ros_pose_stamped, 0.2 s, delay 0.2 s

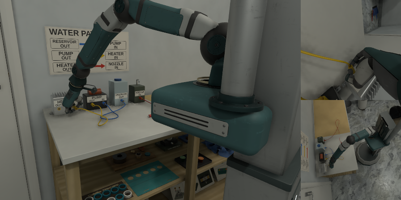R 752 120 36, 51 -50 -70, 15 85 -50, 2, tips 16 35 106, 19 58 108, 7 45 62. Base. Camera -191 512 338, 69 -68 -25, -70 -72 2
pose: {position: {x: 0.7522, y: 0.1199, z: 0.0358}, orientation: {x: 0.001, y: 0.921, z: -0.272, w: 0.279}}
gripper: {position: 0.0020}
thumb: {thumb_x: 0.0161, thumb_y: 0.0346, thumb_z: 0.1056}
index: {index_x: 0.0186, index_y: 0.0582, index_z: 0.1082}
middle: {middle_x: 0.0067, middle_y: 0.0451, middle_z: 0.0624}
base: {forward: 0.0000, left: 0.0000, turn_left: 0.000}

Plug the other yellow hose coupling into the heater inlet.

pose: {position: {x: 0.7672, y: 0.1178, z: 0.0284}, orientation: {x: -0.008, y: 0.919, z: -0.277, w: 0.280}}
gripper: {position: 0.0000}
thumb: {thumb_x: 0.0207, thumb_y: 0.0476, thumb_z: 0.0981}
index: {index_x: 0.0211, index_y: 0.0437, index_z: 0.0987}
middle: {middle_x: 0.0067, middle_y: 0.0451, middle_z: 0.0619}
base: {forward: -0.0001, left: 0.0000, turn_left: 0.000}
